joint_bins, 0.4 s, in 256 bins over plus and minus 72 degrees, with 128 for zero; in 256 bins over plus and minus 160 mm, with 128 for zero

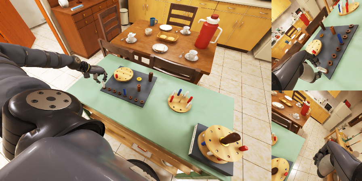R joints -25 131 31 114 94 -49 53, 530 -275 406, 0 0 -100, 100 0 0, 0, tips 21 44 80, 18 48 125, 6 44 75, -10 40 66, -23 39 60. L joints 52 98 -93 94 133 -18 -53, 378 562 90, 0 0 -100, -97 22 0, 19, tips 15 -30 124, 24 -63 125, 6 -63 125, -10 -40 66, -22 -39 59. Torso joints 829. Base. Head 39 52. Camera 108 47 673, 48 38 -79, 63 -78 0

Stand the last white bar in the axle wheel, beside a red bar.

128 128 128 128 128 128 128 0 128 128 128 128 128 128 128 128 128 128 128 128 128 128 128 129 126 124 126 133 130 122 20 128 126 128 127 131 128 128 131 128 128 128 128 128 128 128 128 128 128 128 128 128
